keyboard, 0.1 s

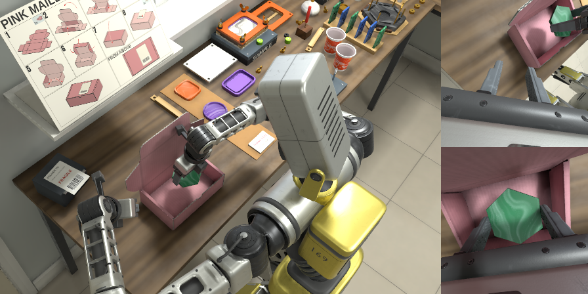R -9 1205 791, -17 98 13, 67 2 74, 83. L -164 1123 611, 22 84 50, 97 -26 1, 40. Base. Camera 1303, 6 80 59, 100 -8 0

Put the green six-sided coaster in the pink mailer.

R> a2 f22 s2 x5
